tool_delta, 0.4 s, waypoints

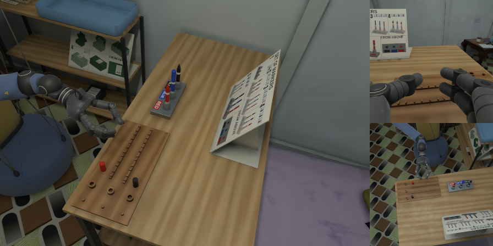R -185 757 619, 87 30 -39, -42 7 -90, 30, tips 0 -27 176, 15 25 178, -15 26 178. Base. Camera 886, 6 76 65, 100 -8 0

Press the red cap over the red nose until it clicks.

R458610503493506494501t500500500i500500500m500500500 B500500500
